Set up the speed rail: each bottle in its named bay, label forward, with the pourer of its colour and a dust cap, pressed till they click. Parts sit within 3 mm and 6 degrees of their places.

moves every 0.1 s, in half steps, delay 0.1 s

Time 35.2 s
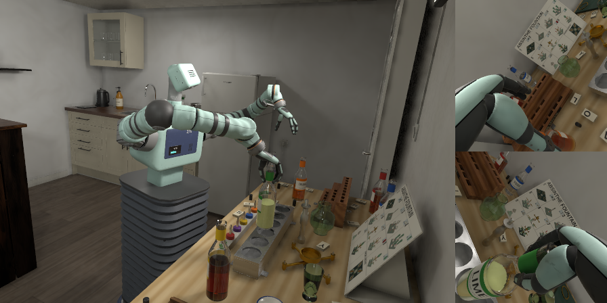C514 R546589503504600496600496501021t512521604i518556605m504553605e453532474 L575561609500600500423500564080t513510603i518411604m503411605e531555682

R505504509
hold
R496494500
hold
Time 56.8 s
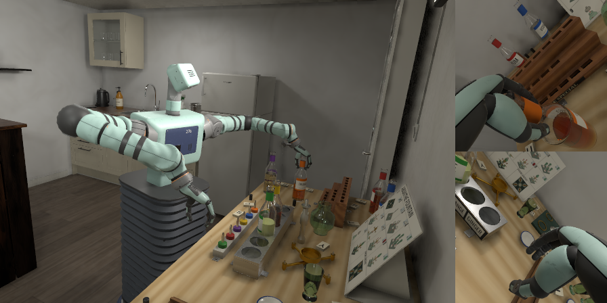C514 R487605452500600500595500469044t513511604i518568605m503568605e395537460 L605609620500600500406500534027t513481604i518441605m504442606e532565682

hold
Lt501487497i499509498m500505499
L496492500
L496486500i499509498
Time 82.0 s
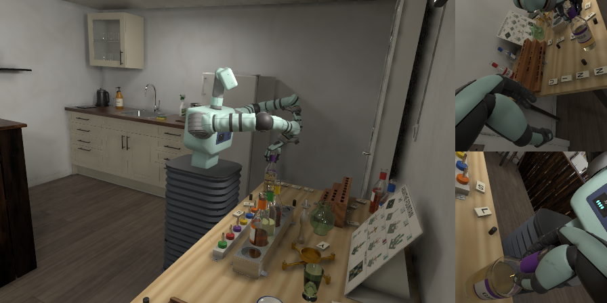C514 R568608637500600500403500475021t513521604i517555605m504556605e544549593 L617578726500600500475500597044t513489604i518432606m504433606e550555777

R495468491500494500500t501517495i500490497m500494498
R491458482500488500500t501518494i500489496m500493497
R488448461499482498500e490460476
R484446439499478498500t501519494i499487496m500491497e484456458
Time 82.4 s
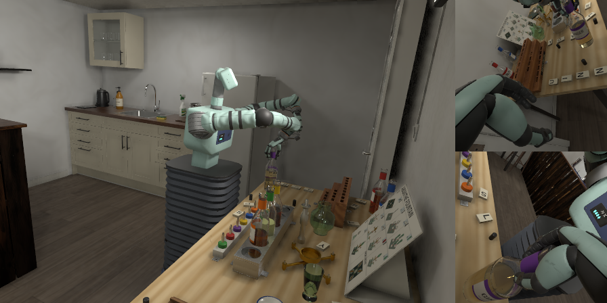C514 R568601633500600500406500466020t513522604i519554605m503556605e542542590 L616578726500600500475500597044t513489604i518432606m504433606e550556777

R479450419500474500500e475444450
R474452406498472501500
R468458400498470501500 L495496499
R465464400498468501500
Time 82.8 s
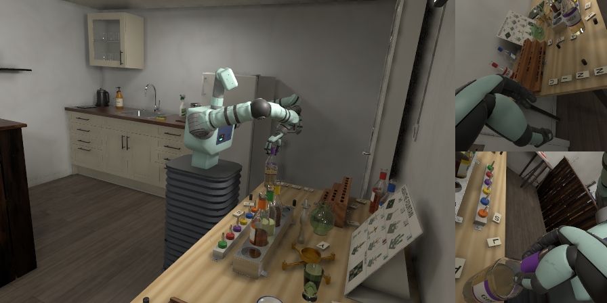C514 R563591614501600500415500448020t513522604i518553605m503556605e535530576 L616578726500600500475500597044t513489604i518432606m504433606e550555777

R462468402498468501500
R460470403498470501500
R457470402498470501500
R455472401498468501500
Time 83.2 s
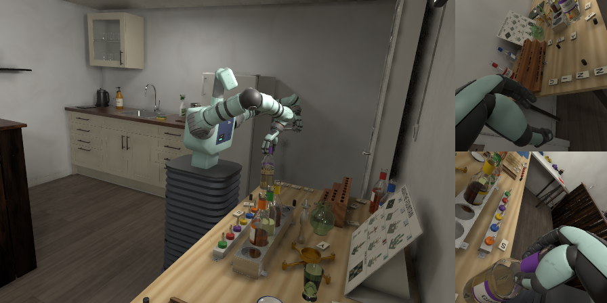C514 R555586592500600499429500429020t513522604i518553605m503556605e521519562 L616578726500600500475500597044t513489604i518432606m504433606e550556777

R453474402497468499500
R451476403497470499500
R447476404497470502500
R443476406497470502500e403486451
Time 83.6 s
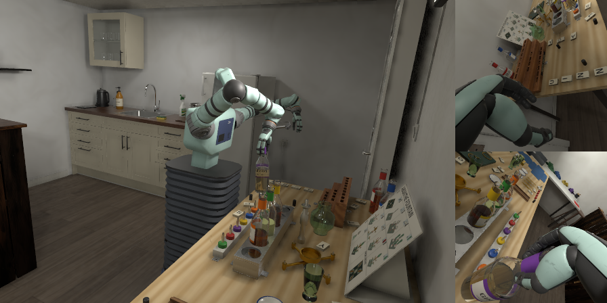C514 R544582571501600498448499415020t513522604i518553605m503556605e502513551 L616578726500600500475500597044t513489604i518432606m504433606e550556777

R443478409498470501500
R441478407498468501500
R440478408497468502500
R440480408497470502500t502520494i499490497
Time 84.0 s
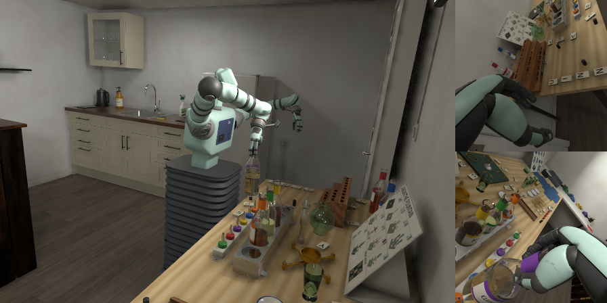C514 R532578551500600498469498405020t513522604i518553605m503556605e477513541 L616578726500600500475500597044t513489604i518432606m504433606e550556777

R440482408498470501500
R441484407498468501500e378578468
R444486408498468501500e386602473
R445488405496470500500e395600489
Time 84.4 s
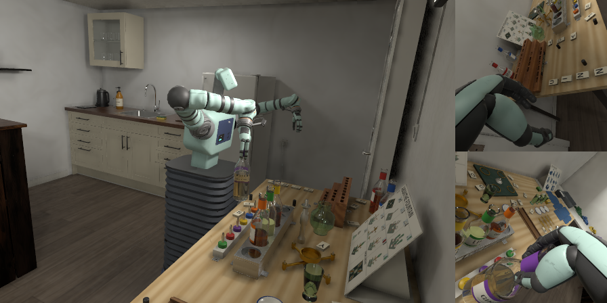C514 R520576532500600498493498400020t514523604i518554605m503556606e450529535 L616578726500600500475500597044t513489604i518432606m504433606e550556777

R450488402496470500500e405584506
R455492401497470502500e425564515
R461498397497470502500i498488496m501491496e441544519
R472500395496470500500e459526518
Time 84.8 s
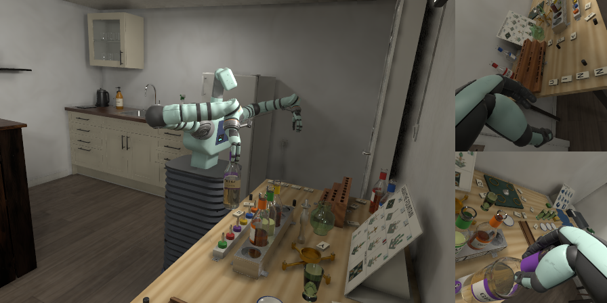C514 R510575510500600497516497401020t514523604i518554605m503556606e432544537 L616578726500600500475500597044t513489604i518432606m504433606e550556777

R488506395496470500500
R504512395497470502500
R522518400497470502500
R538524407496468500500
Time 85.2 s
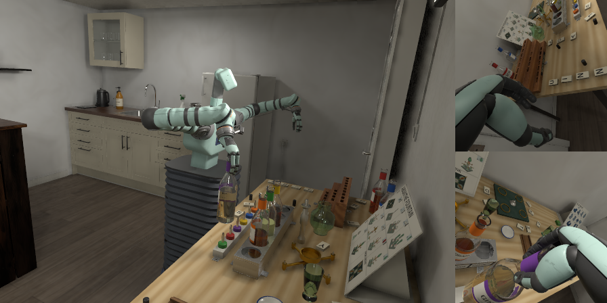C514 R511580487499600497538497407020t514522604i517554605m503556605e433543537 L616578726500600500475500597044t513489604i518432606m504433606e550556777

R554526419496470500500
R564526431496472498500
R562522448496474498500
R553516464497480499500
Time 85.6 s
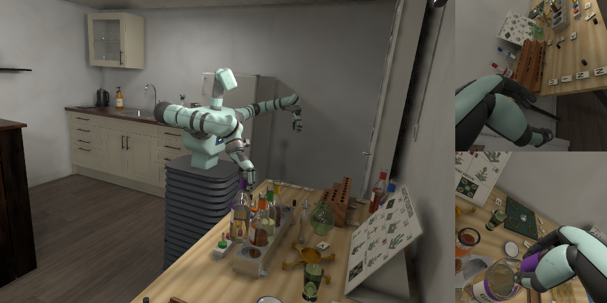C514 R524587472500600496557497418020t514522604i517554605m503556605e448536533 L616578725500600501475500597044t513489604i518432606m504433606e550556777

R539510476497486499500
R524504486497490499500
R510498494
hold
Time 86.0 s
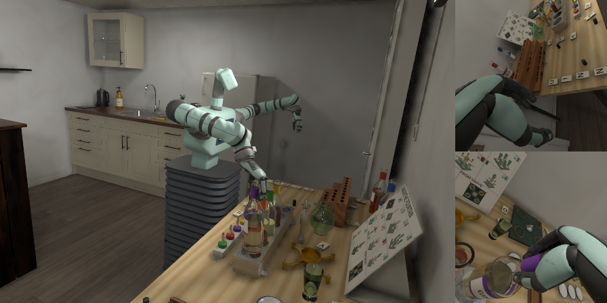C514 R530590468500600495563496422020t514522604i517554605m503555605e456535531 L616578726500600501475500597044t513489604i518432606m504433606e550556777

Rt500519493i500489496
hold
R499492503
hold
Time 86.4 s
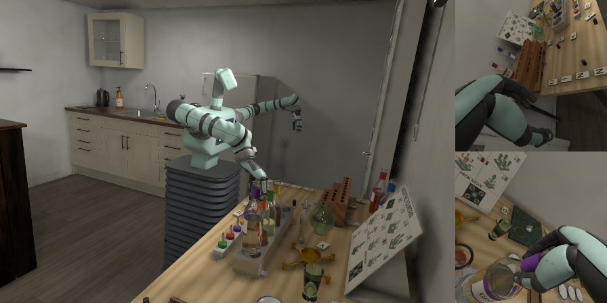C514 R530590468500600495563496422019t514522604i517553605m503555605e456535531 L616578726500600500475500597044t513489604i518432606m504433606e550556777

R500490504
R500490507
hold
hold
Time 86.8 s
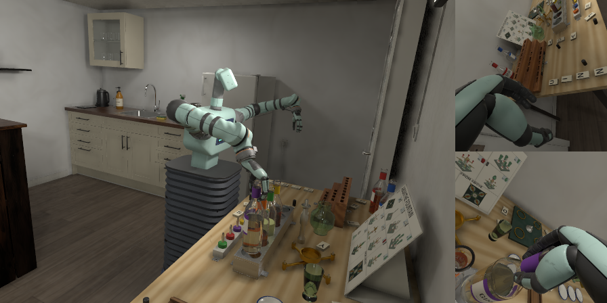C514 R531590468500600495563496422019t514522604i517553605m503555605e456535531 L616578726500600501475500597044t513489604i518432606m504433606e550556777

hold
R499494503500498500500
R500498504
R501500506
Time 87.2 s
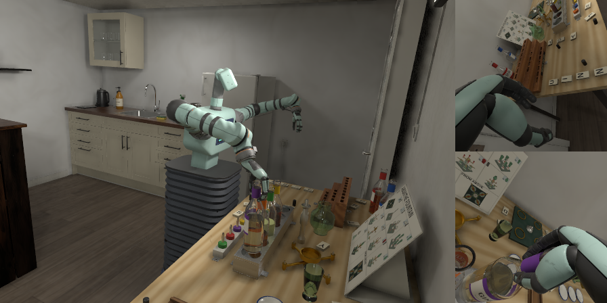C514 R531590468500600495563496423019t514522604i517553605m503555605e456535531 L616578726500600500475500597044t513489604i518432606m504433606e550556777

R500502504
R500502504499498498500
R500502504t499519494
R499508503
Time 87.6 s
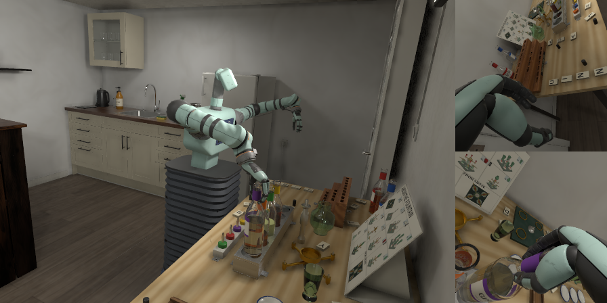C514 R531592469501600495564495423020t513522604i517553605m503556605e457535531 L616578726500600500475500597044t513489604i518432606m504433606e550556777

R498516504
R498528504
R498536501
R498536501
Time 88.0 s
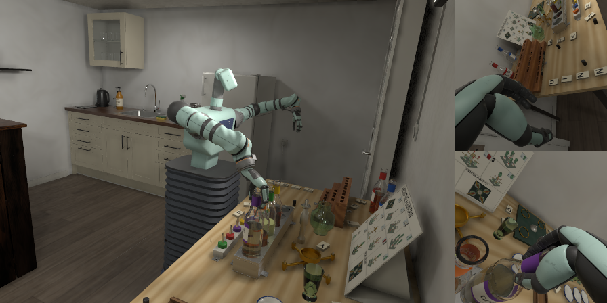C514 R531600469501600495564495423020t512522604i517553605m503556605e458536530 L616578726500600500475500597044t513489604i518432606m504433606e550556777

R497530502498500501500
R497520502
R497510502e504510495
R498506504
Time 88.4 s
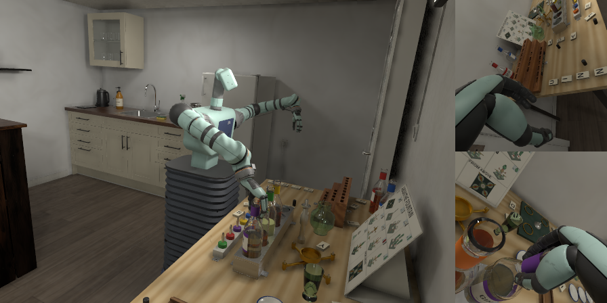C514 R531606468500600494564495423020t512522604i517553605m503556605e459538529 L616578726500600500475500597044t513489604i518432606m504433606e550556777

R498504504t502520494i500491497
hold
hold
R498496501500504500500
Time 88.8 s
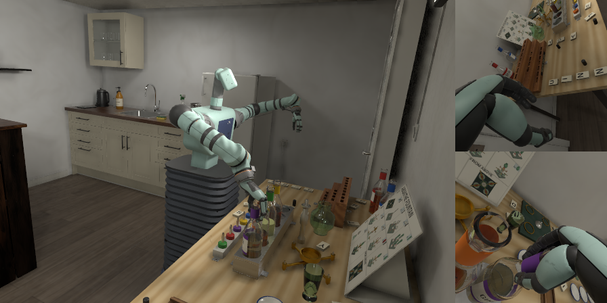C514 R531607469500600494564495423019t512522604i518553605m503556605e459539529 L616578726500600500475500597044t513489604i518432606m504433606e550556777

R498496501500510500500
R498496501500512500500
R498498501500510500500t501515496i499493498m501492497
Rt500505499i500498499m500497499
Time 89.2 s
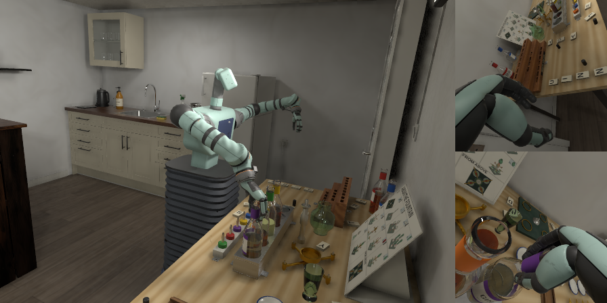C514 R531607468500600494558495419020t512522604i518553605m503556605e460538529 L616578726500600500475500597044t513489604i518432606m504433606e550556777

R497498502500502500500t500499500i500501500m500501500
Rt500499500i500501500m500501500
Rt500498500i500501500m500502500
Rt500498500i500502500m500502500
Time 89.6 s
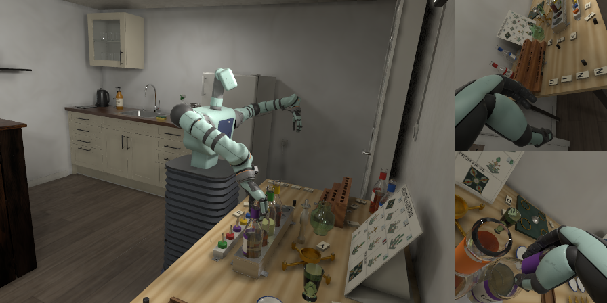C514 R531607469500600494558495418024t512520604i519555605m503558606e460538529 L616578726500600500475500597044t513489604i518432606m504433606e550556777

Rt500495500i500506500m500505500
Rt500491500i499513500m500510500
Rm500508500
Ri499506500
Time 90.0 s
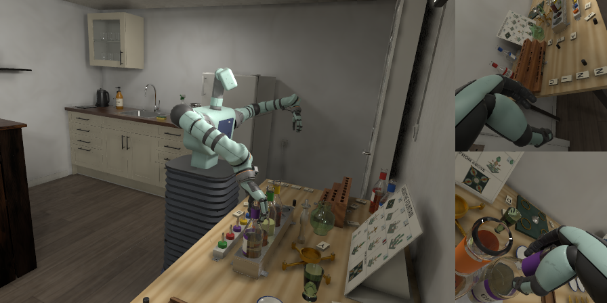C514 R531608469500600494558495418041t512513604i518566605m503567606e460538529 L616578726500600500475500597044t513489604i518432606m504433606e550556777

hold
hold
hold
hold
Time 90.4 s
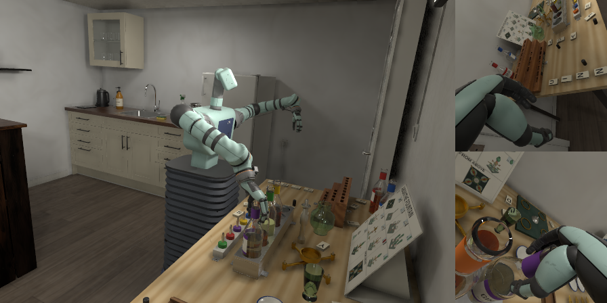C514 R531608469500600494558495418044t512511604i518568605m503568606e460538529 L616578726500600500475500597044t513489604i518432606m504433606e550556777

hold
hold
R497498499
hold
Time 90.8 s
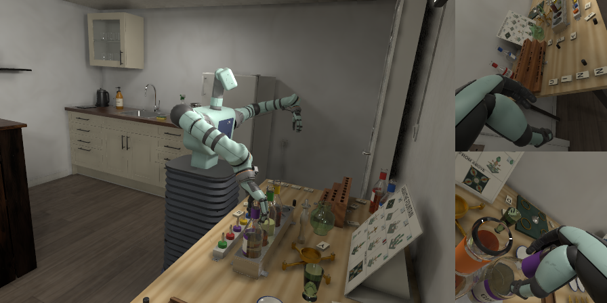C514 R531608468500600494558495418044t512511604i518568605m503568606e460539529 L616578726500600500475500597044t513489604i518432606m504433606e550556777

hold
R497498502
hold
hold
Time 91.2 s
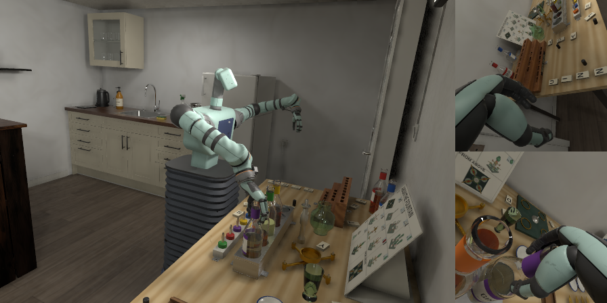C514 R531608469500600494558495418044t512511604i518568605m503568606e460539529 L616578726500600500475500597044t513489604i518432606m504433606e550556777

R498486501
R498470501
R498452501
R498438501
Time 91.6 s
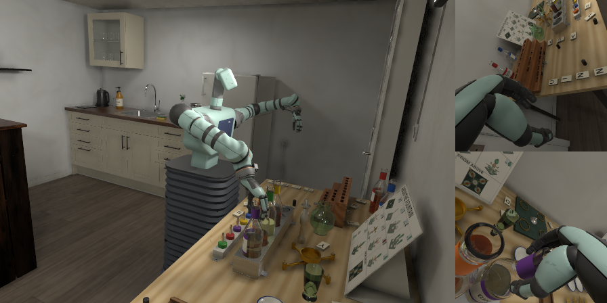C514 R531602468500600494558495418044t512511604i518568605m503568606e459537530 L616578726500600500475500597044t513489604i518432606m504433606e550556777

R498430501504500500500
R498432501507500500500
R500448500507500500500
R499466498506500499500
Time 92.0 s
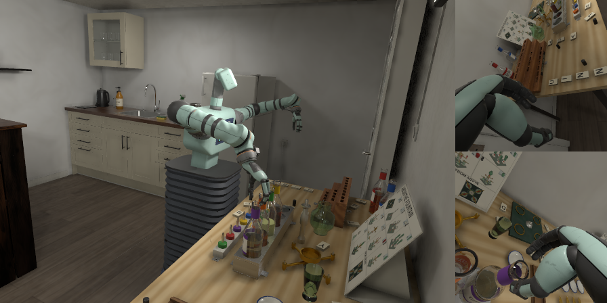C514 R531589469500600498557499418044t512511604i518568605m503568606e458535530 L616578726500600500475500597044t513489604i518432606m504433606e550555777

R497480499
hold
hold
R498498501
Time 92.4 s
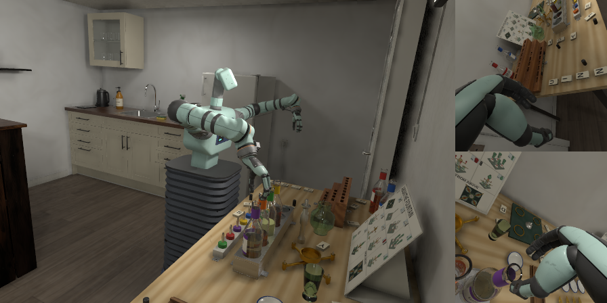C514 R531587468500600500558500418044t512511604i518568605m503568606e457535531 L616578726500600500475500597044t513489604i518432606m504433606e550555777

hold
B499501494
B497502484
B494504473
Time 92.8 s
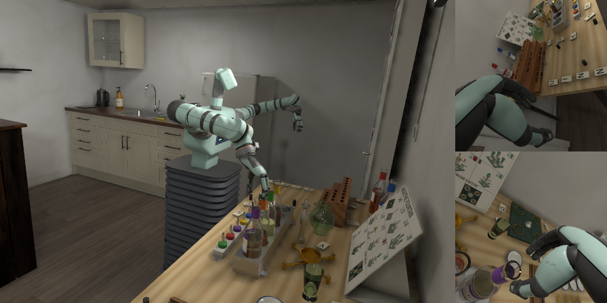C514 R527587468500600500556500417044t512511604i518568605m503568606e454535532 L618578723500600500477500597044t513489604i518432606m504433606e552556776

B492506462
R496494505500500500500 B490508452
B489509444
R499496503 B488510437
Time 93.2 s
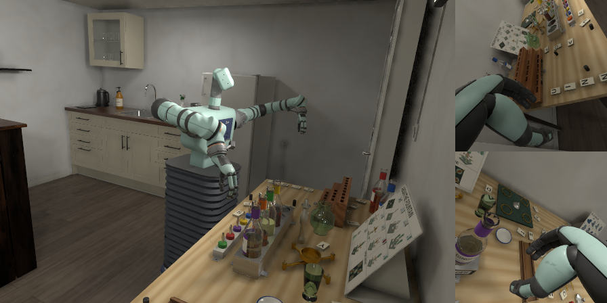C514 R497587468500600500544500410044t512511604i518568605m503568606e434535541 L622578708500600500491500600044t513489604i518432606m504433606e565556770

B487511431
B485512426
B485513423
B485513423
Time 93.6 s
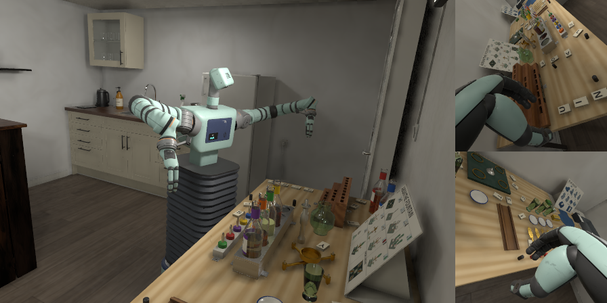C514 R450587476500600500523500403044t512511604i518568605m503568606e406535562 L626578683500600500513500599044t513489604i518432606m504433606e584555756

B485513424
B485512426
B487511430
B488510436
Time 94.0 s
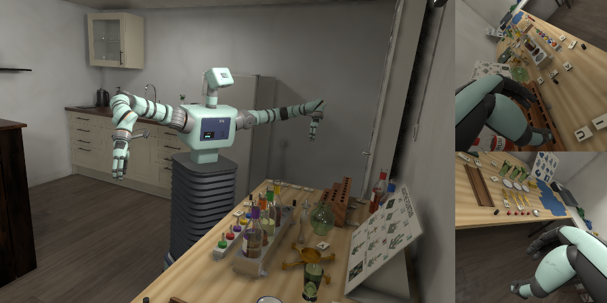C514 R407587496500600500500500400044t512511604i518568605m503568606e383535589 L624578657500600500535500594044t513489604i518432606m504433606e600555737

B489509444
B490508452
B492506462
B495504472
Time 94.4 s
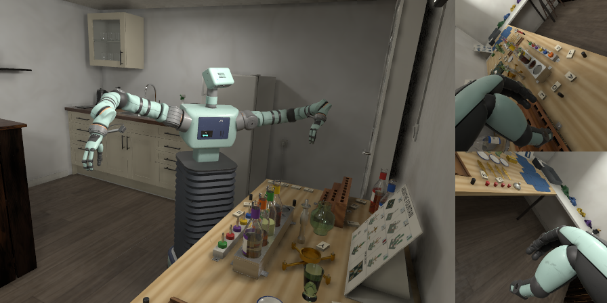C514 R381587514500600500485500401044t512511604i518568605m503568606e371535609 L620578641500600500549500587044t513489604i518432606m504433606e608555724

B497503484
B499502493
B500502492
B501503483
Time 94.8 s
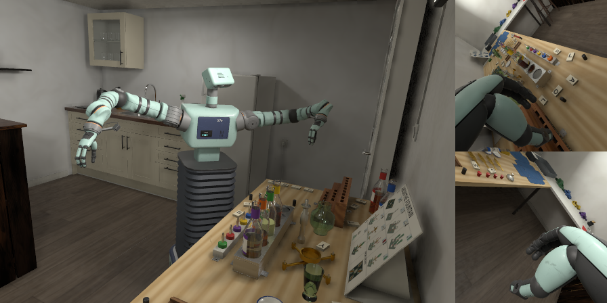C514 R375587518500600500481500402044t512511604i518568605m503568606e369535614 L619578636500600500552500585044t513489604i518432606m504433606e610555719

B502506471
B504508460
B504510450
B505512442
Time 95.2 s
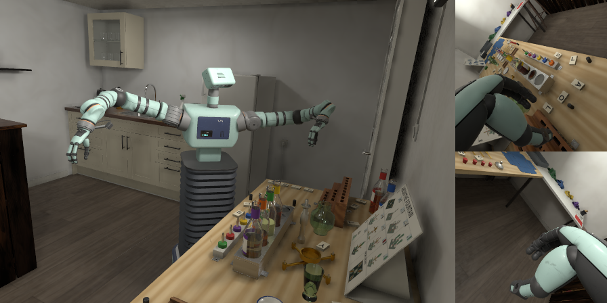C514 R359587531500600500470500405044t512511604i518568605m503568606e364535627 L615578620501600500562500579044t513489604i518432606m504433606e616555704

B505514435
B506515429
B506515425
B507515423
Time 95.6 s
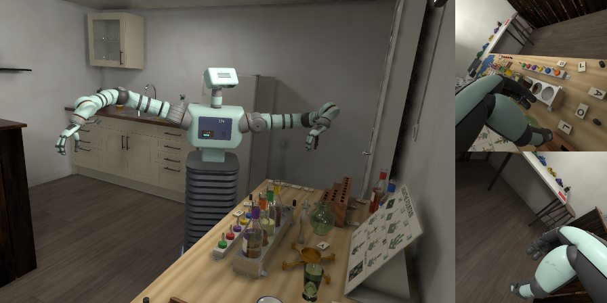C514 R335587559500600500450500413044t512511604i518568605m503568606e360535652 L605578591500600500577500564044t513489604i518432606m504433606e623555673

B507516423
B506516425
B506515427
B506514432
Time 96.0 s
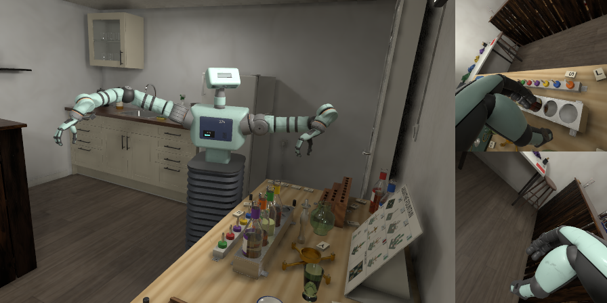C514 R317587595500600500432500427044t512511604i518568605m503568606e362535679 L586578564500600500590500544044t513489604i518432606m504433606e623555639

B505512439
B504511447
B504509455
B503507465
